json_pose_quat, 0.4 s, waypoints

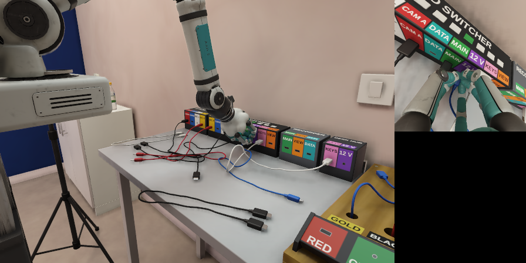R 666 -93 66, 75 -3 -66, -25 -94 -23, 7, tips 0 -10 145, 9 -3 146, 4 8 145, -6 15 146, -12 -8 146. Base. Camera -31 -608 350, 62 72 -29, 75 -66 -3
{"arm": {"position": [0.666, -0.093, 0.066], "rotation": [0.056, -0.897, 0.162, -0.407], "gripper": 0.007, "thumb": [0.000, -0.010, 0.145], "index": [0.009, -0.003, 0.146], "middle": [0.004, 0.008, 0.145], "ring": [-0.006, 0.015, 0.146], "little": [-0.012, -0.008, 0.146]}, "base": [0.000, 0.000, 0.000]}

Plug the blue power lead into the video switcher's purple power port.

{"arm": {"position": [0.673, -0.094, 0.066], "rotation": [0.057, -0.897, 0.160, -0.409], "gripper": 0.000, "thumb": [0.000, -0.005, 0.143], "index": [0.001, 0.000, 0.141], "middle": [0.001, 0.001, 0.140], "ring": [-0.002, 0.003, 0.141], "little": [-0.003, -0.001, 0.141]}}
